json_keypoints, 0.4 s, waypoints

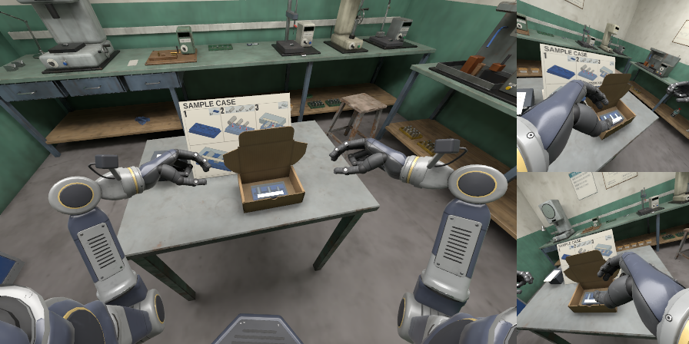R 467 -186 260, 8 85 -52, 99 1 16, 28, tips 15 25 125, 23 68 125, 6 68 125, -10 41 66, -22 39 60. L 435 154 240, 9 -85 -52, -99 0 -16, 28, tips 15 -26 124, 24 -68 125, 6 -68 125, -10 -40 66, -21 -39 60. Base. Camera 112 2 594, 69 2 -73, 3 -100 0
{"right": {"points": [456.8, -288.2, 322.0, 442.8, -186.3, 255.7, 490.3, -186.1, 263.5], "thumb": [14.6, 25.4, 124.7], "index": [23.3, 68.5, 125.2], "middle": [6.2, 68.5, 125.1], "ring": [-9.8, 40.6, 65.7], "little": [-21.7, 39.3, 59.5]}, "left": {"points": [424.1, 255.7, 302.2, 411.2, 153.9, 235.7, 458.2, 154.0, 243.4], "thumb": [15.1, -25.7, 124.3], "index": [23.6, -68.3, 125.2], "middle": [6.2, -68.3, 125.1], "ring": [-9.7, -39.9, 66.1], "little": [-21.5, -39.2, 59.6]}, "base": [0.0, 0.0, 0.000]}

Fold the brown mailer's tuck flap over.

{"right": {"points": [456.9, -289.5, 321.7, 443.0, -187.5, 255.4, 490.3, -187.3, 263.2], "thumb": [14.7, 25.1, 124.7], "index": [23.3, 68.7, 125.3], "middle": [6.2, 68.4, 125.8], "little": [-21.5, 39.3, 59.6]}, "left": {"points": [424.5, 255.0, 302.8, 411.5, 153.0, 236.3, 458.6, 153.2, 244.0], "thumb": [15.3, -25.3, 124.3], "index": [23.6, -68.5, 125.2], "middle": [6.1, -68.5, 125.1], "ring": [-9.7, -39.9, 66.2], "little": [-21.2, -39.2, 60.4]}, "base": [28.1, -99.6, 0.152]}
